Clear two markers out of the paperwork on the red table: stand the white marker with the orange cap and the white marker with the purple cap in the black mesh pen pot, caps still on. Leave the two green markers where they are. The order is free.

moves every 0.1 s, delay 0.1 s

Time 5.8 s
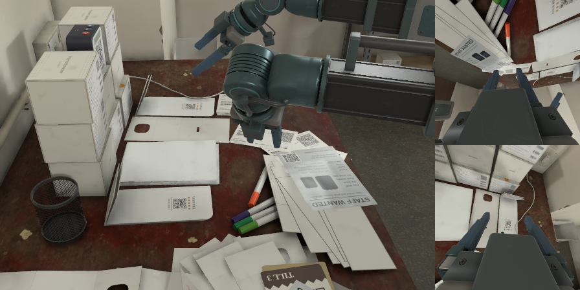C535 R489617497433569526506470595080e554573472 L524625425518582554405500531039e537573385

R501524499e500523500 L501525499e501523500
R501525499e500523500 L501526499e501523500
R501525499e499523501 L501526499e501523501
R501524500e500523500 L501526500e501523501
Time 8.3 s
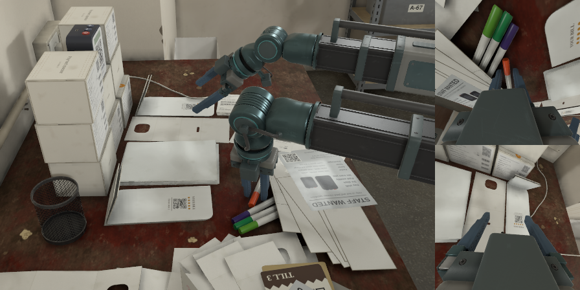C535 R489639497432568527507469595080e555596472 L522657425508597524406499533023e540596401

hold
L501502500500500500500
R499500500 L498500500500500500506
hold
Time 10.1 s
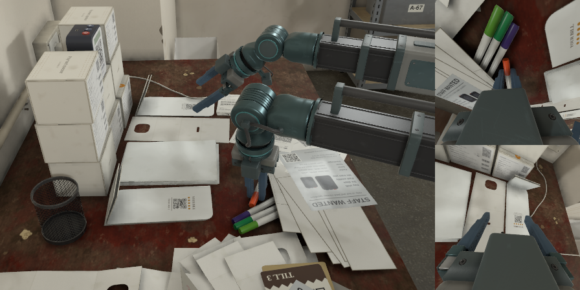C535 R489639497432568527507469595080e555596472 L522657425508597523406500533013e540596401

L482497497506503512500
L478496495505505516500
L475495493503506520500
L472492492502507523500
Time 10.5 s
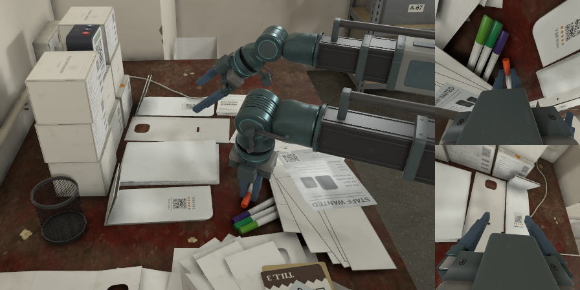C535 R489639497432568527507469595080e555596472 L516656424495595530409483537015e544596396

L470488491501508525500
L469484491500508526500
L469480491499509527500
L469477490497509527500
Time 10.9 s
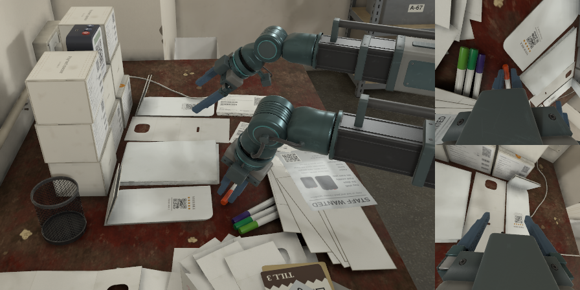C535 R489639497432568527506469595080e555596472 L503652420465588533425453546015e549596391

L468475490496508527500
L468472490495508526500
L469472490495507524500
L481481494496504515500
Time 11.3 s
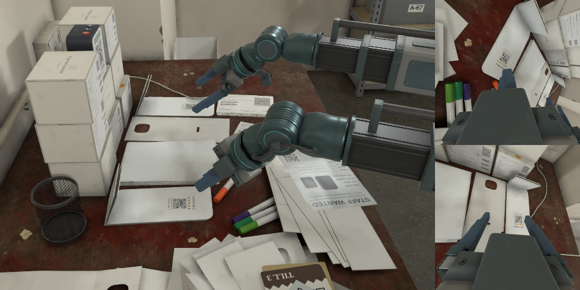C535 R489639497432568527507469595080e555596472 L489642416440572534453434558000e551596387

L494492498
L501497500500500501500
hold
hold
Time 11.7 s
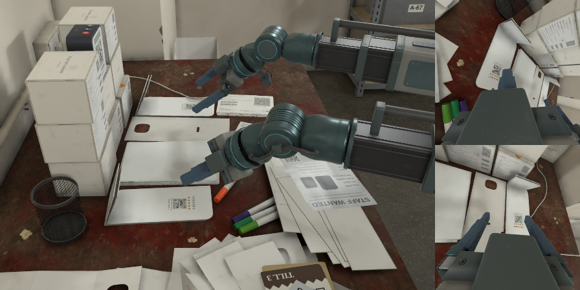C535 R489639497432568527507469595080e555596472 L486639415434567533460431560000e551596387

L503502502502500497528
L506506504505499492500
L510510508508499487500
L513512510511499482500
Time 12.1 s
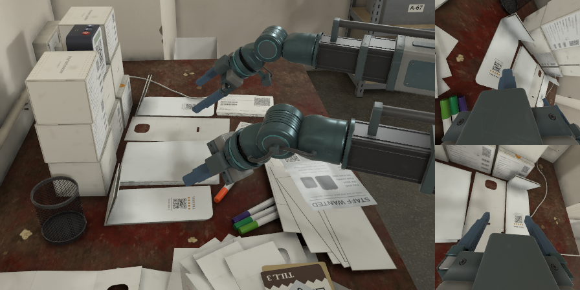C535 R489639497432568527507469595080e555596472 L487641417439570536454432557000e550596387

L515512511512499479500
L515511511512500477500
L516508512511501476500
L516505511511501475500
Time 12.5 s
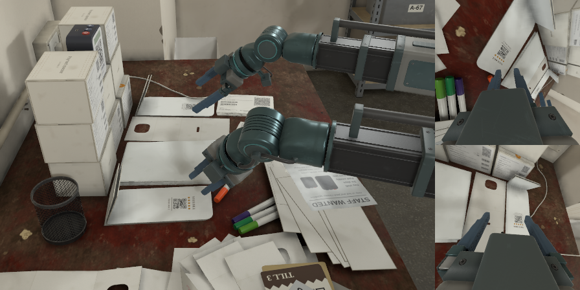C535 R489639497432568527506469595080e555596472 L494646422465579549432442545028e540596385

L517504510508501474500
L516502509505502474500
L516502508502504473500
L516501506498505474500
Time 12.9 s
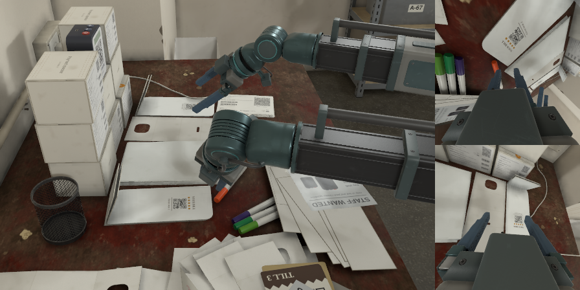C535 R489639497432568527507469595080e555596472 L500648426497582557416467543028e527596385

L514500505496505477500
L512499504494505480500
L509498503495504486500
L506498502496502491500
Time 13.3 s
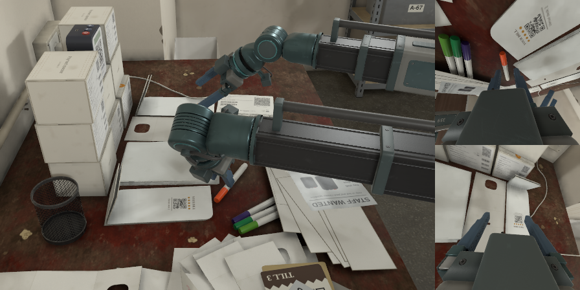C535 R489639497432568527507469595080e555596472 L505649428523583551413493549028e517596389

L504498500498501495500
hold
hold
hold
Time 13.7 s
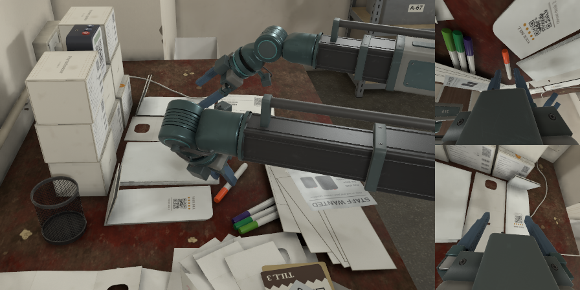C535 R489639497432568527507469595080e555596472 L506649428528583548414500551028e513596392

hold
L501502500498499502496
L501505499495499503500
L502508499493498504500
L501509499491498505500
L501509499491499506500
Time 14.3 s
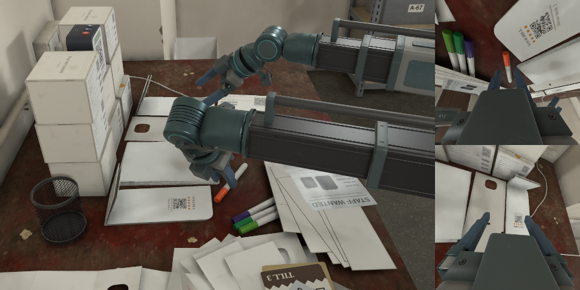C535 R489639497432568527507469595080e555596472 L506651428524587543413500549026e516596395

L500508499491499506500
L500507499492499505500
L501505500493500504500
L501504499493501504500
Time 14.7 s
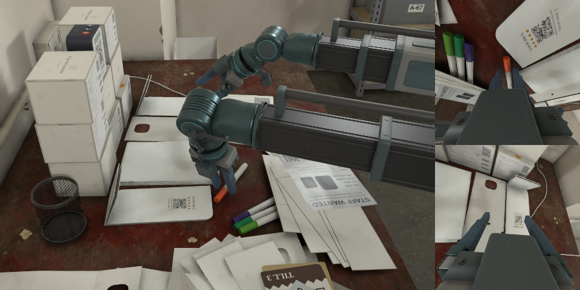C535 R489639497432568527507469595080e555596472 L506655428517593532412499548024e520596401

L501504499493500503500
L501502500494500503500
L500501500496500502476
hold
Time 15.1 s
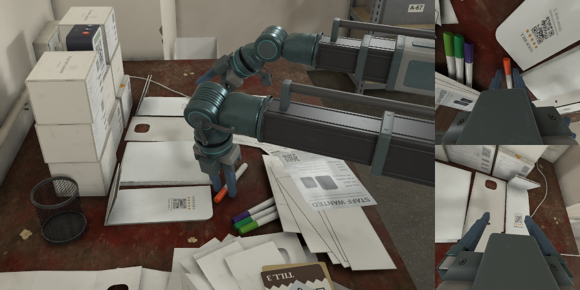C535 R489639497432568527507469595080e555596472 L506657428513596523412500548024e522596405

hold
hold
hold
hold
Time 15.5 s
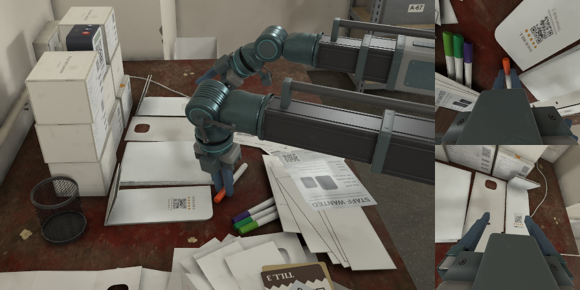C535 R489639497432568527507469595080e555596472 L506657428512597522412500548013e522596405

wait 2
L500499499502501504500
L499499499504503508500
L497498499505504513500
L494497499506504516500
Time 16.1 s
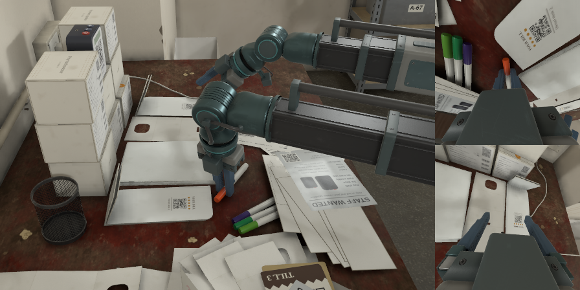C535 R489639497432568527507469595080e555596472 L506657428504596526414490551013e527596403

L490494498506505519500
L486491497506505521500
L486486496506506524500
L485482494505506526500
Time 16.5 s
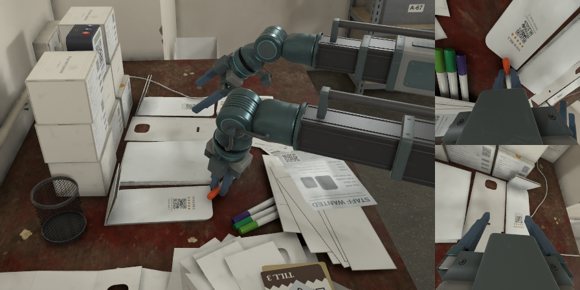C535 R489639497432568527506469595080e555596472 L501655427483593534423466554012e535596398

L482479492503506526500
L479476491501506527500
L475474490498505527500
L474471488497505527500
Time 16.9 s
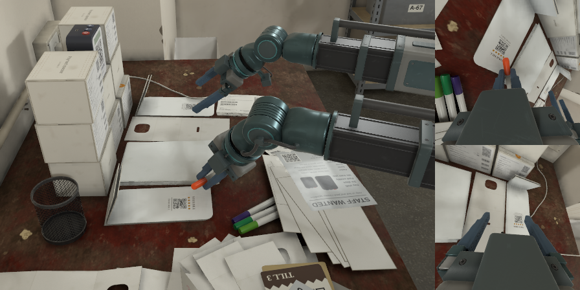C535 R489639497432568527507469595080e555596472 L493646424454579539446440559012e545596392

L472470487495505526500
L471468486494504526500
L469466487493503526500
L468465486491503525500
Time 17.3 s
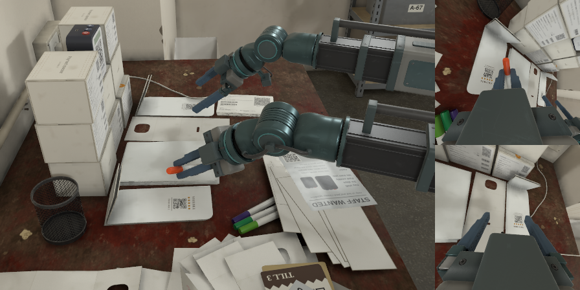C535 R489639497432568527507469595080e555596472 L479633419428558538478429567012e549596387

L467465486489503525500
L467465485488503524500
L466466484487502523500
L465467484485502522500
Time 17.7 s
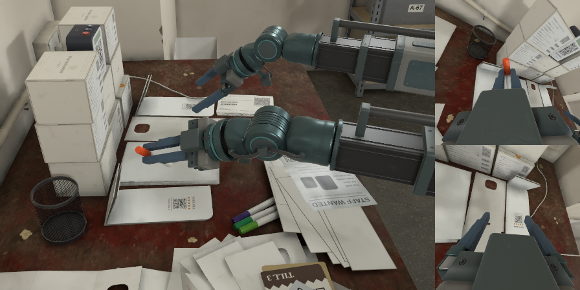C535 R489639497432568527507469595080e555596472 L465620413413537533504439579012e544596385

L464469484483501521500
L464472483481501519500
L464476482479500517500
L464480482478500515500
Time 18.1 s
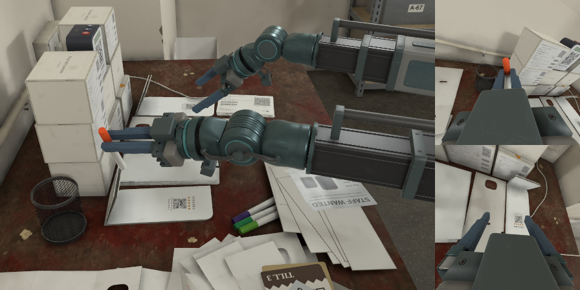C535 R489639497432568527506469595080e555596472 L452610407406521528518462591012e536596384

L467485482478500512500
L471489483480500509500
L479493487485500506500
L486495491490500504500
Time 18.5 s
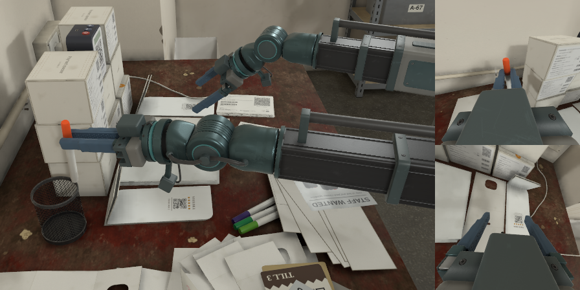C535 R489639497432568527506469595080e555596472 L437605400403513523522496597012e523596381

L493497495495500502500
hold
hold
hold
hold
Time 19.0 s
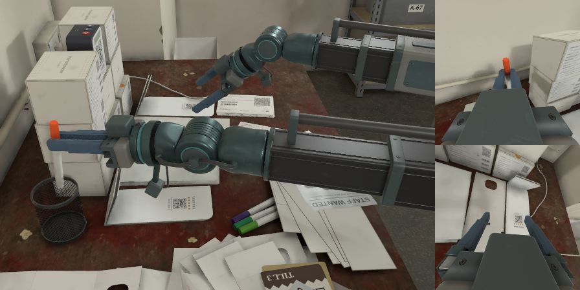C535 R489639497432568527507469595080e555596472 L435605399403513522522500598012e521596380

hold
L502498499
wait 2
L501498500
hold
L501499500
L498506500499499497500
L494514501498499493500
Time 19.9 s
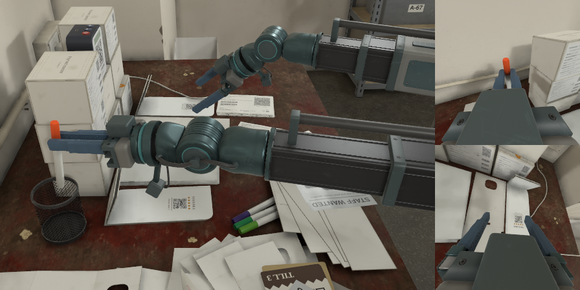C535 R489639497432568527507469595080e555596472 L435605399403513522522500598012e520596381

L491522502498499489500
L490527502498500486500
L489530502497500485500
L490530502497500485500
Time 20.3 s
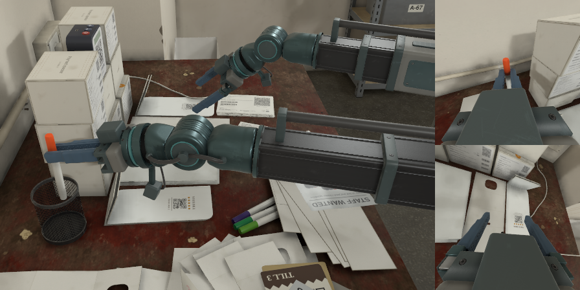C535 R489639497432568527507469595080e555596472 L431615400406529520521500598012e514596382

L491528502497500486500
L493524502497500487500
L494521501497500489500
L495518501498500490500
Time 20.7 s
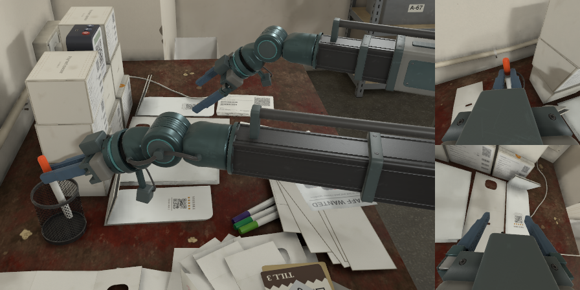C535 R489639497432568527507469595080e555596472 L428625401413545519521500598012e507596384

L497513500499500492500
L498508500499500495512
L500503499499500497500
hold
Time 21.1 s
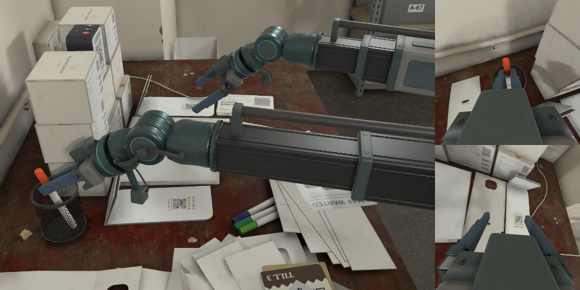C535 R489639497432568527507469595080e555596472 L426632401419556518521500598012e501596385

hold
L500498500
hold
hold
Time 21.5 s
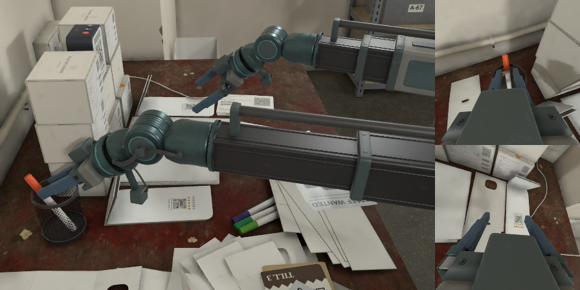C535 R489639497432568527507469595080e555596472 L426632401419557517521500598024e501596385

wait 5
L501497499
hold
hold
L501498499
L503497499500500500503
L512494496501500502500
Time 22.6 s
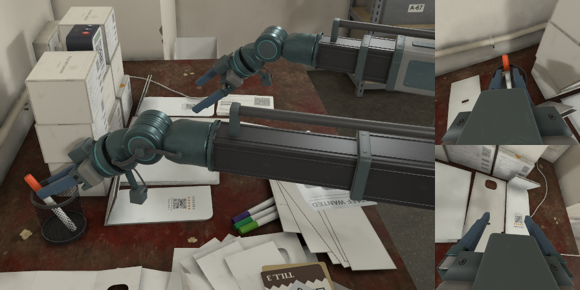C535 R489639497432568527507469595080e555596472 L426632401419556517521500598024e501596385

L523491494502500504500
L535491496506499502500
L542494502511498499500
L542498506517497496500
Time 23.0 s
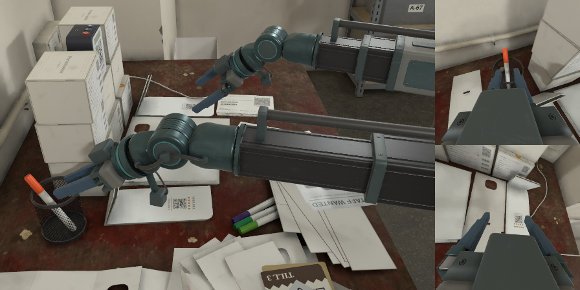C535 R489639497432568527507469595080e555596472 L436630400418553520520495598027e510596383

L540500509522496492500
L539503510524496490500
L540504510523496488500
L540507509521497485500
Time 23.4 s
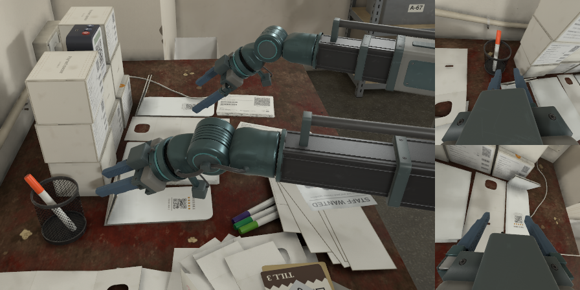C535 R489639497432568527507469595080e555596472 L455631404423555533511460591027e528596378

L539510508519497483500
L538514507517498480500
L537516506515499478500
L534517504512500477500
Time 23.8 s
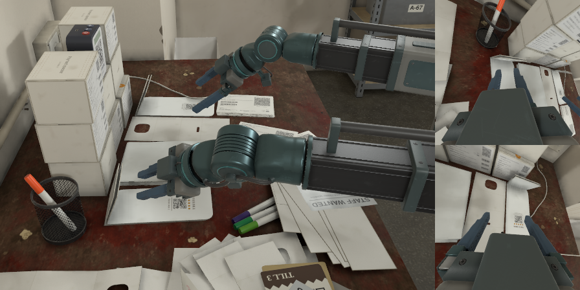C535 R489639497432568527507469595080e555596472 L470637407438564546494438578027e534596374

L533516504510501476500
L532515503509501475500
L532514502507501474500
L532513501505502474500
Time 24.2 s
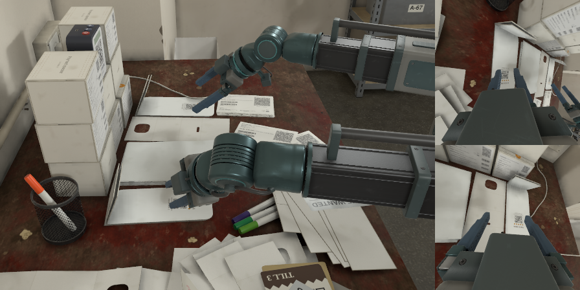C535 R489639497432568527506469595080e555596472 L483644408463575555471435570027e531596370

L531511501503503474500
L531509501501503474500
L531507501499503473500
L531505500496503474500
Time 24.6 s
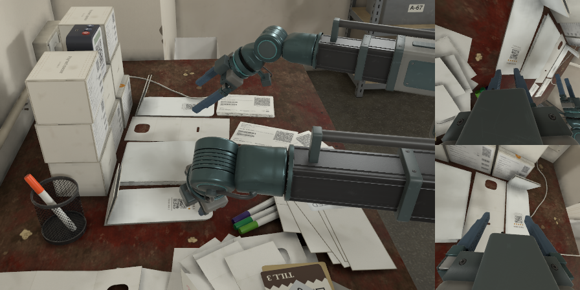C535 R489639497432568527507469595080e555596472 L496648409495582557451448570027e524596370

L531503499494503475500
L531503499490503476500
L530502498488504477500
L526500499487504480500
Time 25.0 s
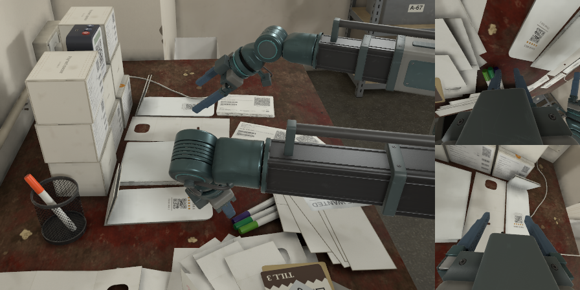C535 R489639497432568527507469595080e555596472 L507650409523585548441472576027e519596374

L523498499487503484500
L516498499490502489500
L510498498493501494500
L505498499497501497500
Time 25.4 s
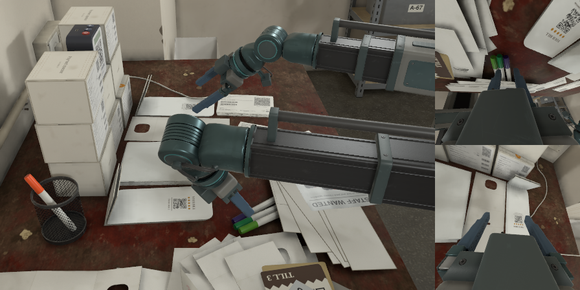C535 R489639497432568527507469595080e555596472 L515650408542585532441498581027e514596383

L503498499499501499500
hold
L501498500500500500500
L501498500
hold
L501499499499500500500
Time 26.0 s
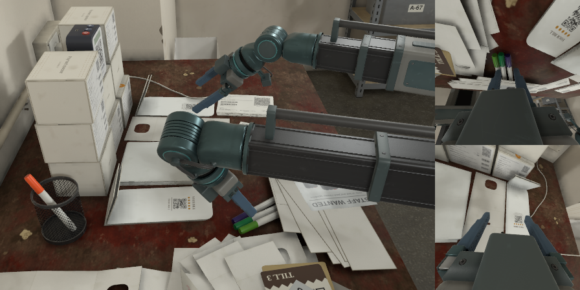C535 R489639497432568527507469595080e555596472 L516650408544584531442500581027e513596384

L503500496497500499500
L505500494494501498500
L507502492491501498500
L507503493489501500500
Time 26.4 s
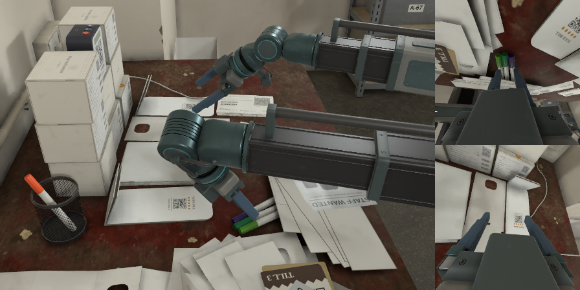C535 R489639497432568527507469595080e555596472 L517650406546586524442508581027e514596386

L505504495490501501500
L502504498491501503500
L500504501493501504500
L498503504495501504500
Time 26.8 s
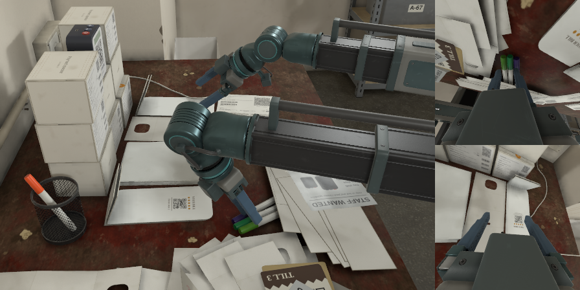C535 R489639497432568527507469595080e555596472 L518653405543589512443516581027e516596391

L494502508
L490502512499500502500
L488502514501500502500
L489501513504499502500
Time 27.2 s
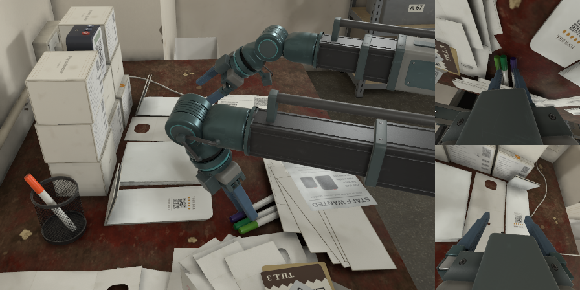C535 R489639497432568527507469595080e555596472 L515653409540591511443516581027e514596396

L492501510505499502500
L496499507504498503500
L499501504503498505500
L500502501502498506500
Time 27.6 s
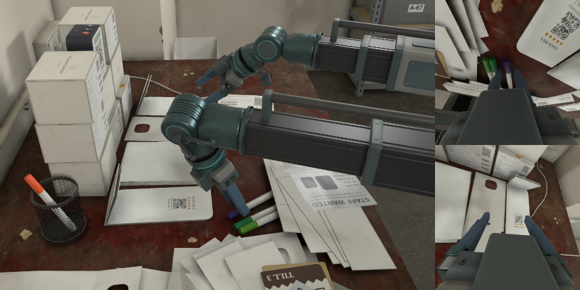C535 R489639497432568527507469595080e555596472 L512654413536592517441509580027e514596395

L501503500501499507500
L501503500500499507500
L502503500499500507500
L501503499499500507500
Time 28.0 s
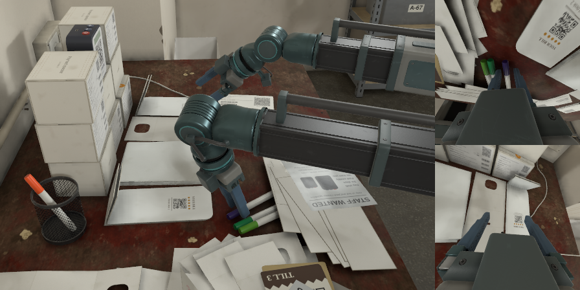C535 R489639497432568527507469595080e555596472 L513656413527595517439503579027e520596395

L501502499499500506500
L501501499499500504473
L501500500499500502500
hold
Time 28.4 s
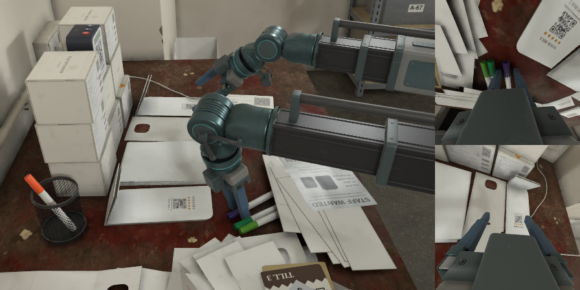C535 R489639497432568527507469595080e555596472 L513657413521596516439500579022e524596395

hold
hold
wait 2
L500499499503500503500
L498498498506500506500
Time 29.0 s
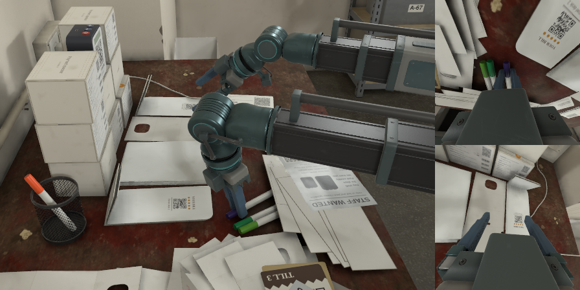C535 R489639497432568527507469595080e555596472 L513657413520596517439498579012e524596395

L495498498509500510500
L491497498511500513500
L488495497512500516500
L487491497512500519500
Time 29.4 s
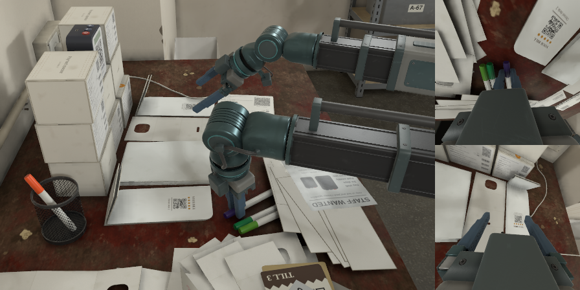C535 R489639497432568527506469595080e555596472 L510656412504595531441477578012e532596386

L486487497511500522500
L485484498510500524500
L482481497507499526500
L481478497505499526500
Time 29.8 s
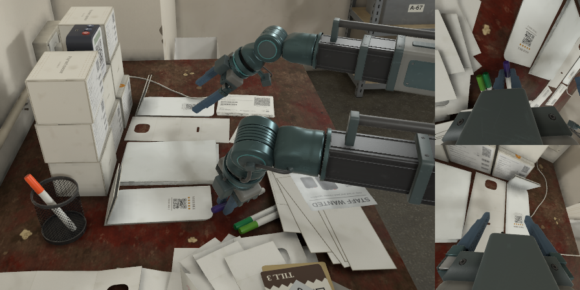C535 R489639497432568527507469595080e555596472 L503651411474586544453449573012e544596379

L480475497503499527500
L478473497501499527500
L476470496499499527500
L474468496497499526500
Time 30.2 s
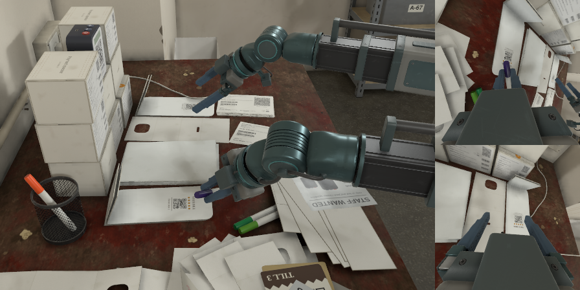C535 R489639497432568527507469595080e555596472 L494640410444570545475434571012e553596377

L472467495496499526500
L470466495494499526500
L467464495492499525500
L465464495491499525500
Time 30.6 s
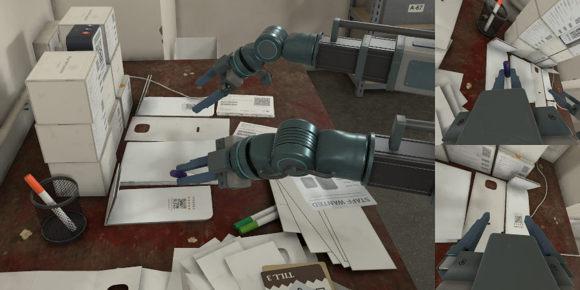C535 R489639497432568527507469595080e555596472 L481627408422549539498436577012e554596378

L463464494489499524500
L462465494487499523500
L460466494485499522500
L459468494484499521500
